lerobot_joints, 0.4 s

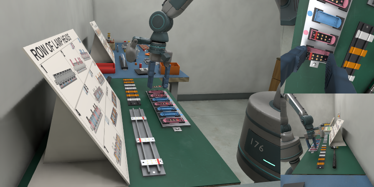R joints 45 27 111 6 36 56, 407 -362 43, 10 -2 -99, 96 -27 11, 46. Torso joints 76. Base. Camera 783 357 310, -39 -85 -35, -91 40 2
{"j1.pos": 45.5, "j2.pos": 27.0, "j3.pos": 111.5, "j4.pos": 5.6, "j5.pos": 36.3, "j6.pos": 55.9, "grip.pos": 51, "t1.pos": 76.3, "forward.pos": 0.0, "left.pos": 0.0, "turn_left.pos": 0.0}

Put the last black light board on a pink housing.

{"j1.pos": 45.2, "j2.pos": 28.4, "j3.pos": 112.0, "j4.pos": 5.0, "j5.pos": 34.2, "j6.pos": 56.9, "grip.pos": 49, "t1.pos": 76.3, "forward.pos": 0.0, "left.pos": -0.2, "turn_left.pos": 0.0}
